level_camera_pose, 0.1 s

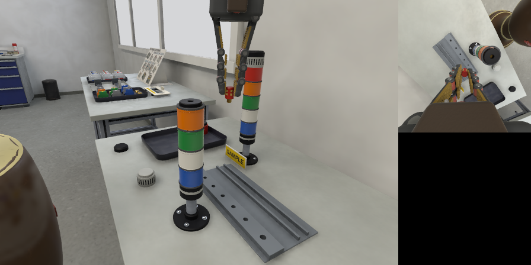R 64 87 460, -1 100 0, -100 -1 7, 16. Camera 405, 0 39 92, 100 -1 0
R516522365499600500400499507016

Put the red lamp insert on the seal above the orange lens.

R515521364499600500401499490000
